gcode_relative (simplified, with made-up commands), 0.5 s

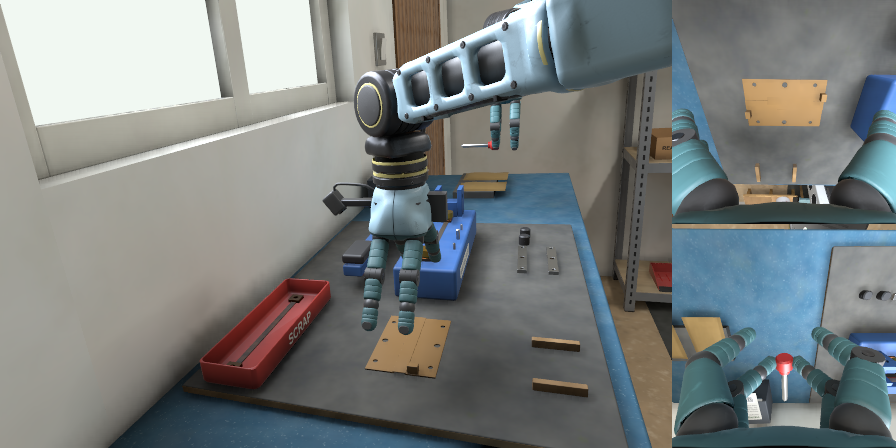R 483 -162 164, 0 0 -100, -24 97 0, 57, tips 19 -37 131, 19 37 131, -19 16 131, -19 -16 131. L 435 408 80, 0 0 -100, 24 -97 0, 112, tips 19 92 115, 19 -92 115, -19 -90 116, -19 92 115. Base. Camera 195 865 336, 56 -77 -30, -82 -56 -10

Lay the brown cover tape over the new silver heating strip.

T1 G91 G1 X0.0 Y0.0 Z0.0 A0.0 B0.0 C0.0 S57.7
T2 G91 G1 X-0.2 Y-0.4 Z-10.6
T2 M100 (thumb) 0.0 -16.6 10.8
T2 M100 (index) 0.0 17.6 11.6
T2 M100 (middle) 0.0 19.1 12.9
T2 M100 (ring) 0.0 -18.1 12.1
